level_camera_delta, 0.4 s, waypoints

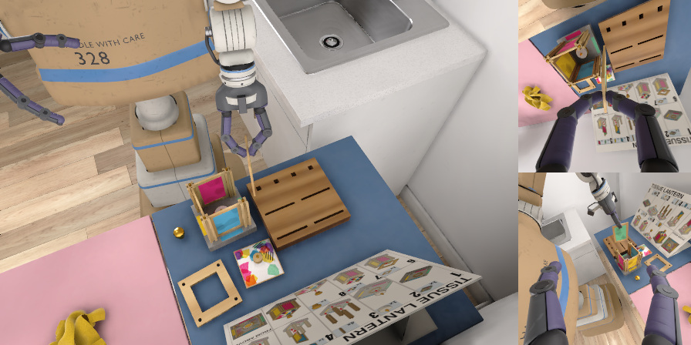R -351 444 462, 82 56 10, -4 23 -97, 126, tips 0 -74 146, 0 74 147. L -47 602 418, 4 94 -34, 99 0 11, 0, tips 0 8 145, 0 -8 146. Base. Camera 872, -3 85 52, 100 4 0

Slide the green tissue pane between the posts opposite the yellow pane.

R499500500 L462484494500465500500t500489494i500518491 B500500500
